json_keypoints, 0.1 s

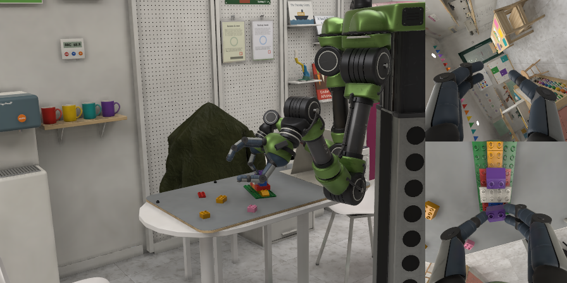R 367 -355 851, -4 -1 -100, -94 -34 4, 26, tips 0 -22 145, 12 21 146, -12 22 146. L 490 551 1113, 91 28 -29, -39 38 -84, 43, tips 0 30 145, 12 -29 146, -12 -29 146. Base. Camera 512 1730 1422, 3 -98 -20, -100 -2 -4
{"right": {"points": [372.6, -352.8, 970.8, 389.2, -346.8, 849.9, 345.8, -362.3, 851.9], "thumb": [0.0, -21.9, 144.7], "index": [11.5, 20.9, 146.4], "middle": [-11.5, 21.7, 145.9]}, "left": {"points": [380.2, 517.0, 1147.7, 477.8, 562.6, 1086.2, 502.0, 538.7, 1138.9], "thumb": [0.0, 30.5, 145.3], "index": [11.5, -29.4, 146.3], "middle": [-11.5, -29.4, 146.3]}, "base": [0.0, 0.0, 0.000]}

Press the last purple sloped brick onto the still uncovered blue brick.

{"right": {"points": [372.1, -349.5, 964.5, 382.9, -347.5, 844.0, 352.3, -355.0, 845.2], "thumb": [0.0, -7.5, 140.3], "index": [11.5, 7.4, 142.2], "middle": [-11.5, 9.1, 141.9]}, "left": {"points": [380.8, 516.6, 1147.9, 478.2, 562.3, 1086.1, 502.6, 538.2, 1139.0], "thumb": [0.0, 30.2, 145.5], "index": [11.5, -29.7, 146.3], "middle": [-11.5, -29.7, 146.3]}}
